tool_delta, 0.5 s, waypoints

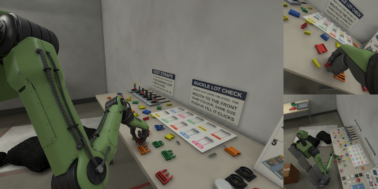R -8 417 562, 0 100 -1, 93 0 36, 5, tips 15 37 124, 24 58 125, 7 56 125, -10 40 58. Base. Camera 439, 0 32 95, 100 -1 0

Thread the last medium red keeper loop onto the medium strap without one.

R513548420489493506495t501514496i499494498m499492496r500501498 B500500501
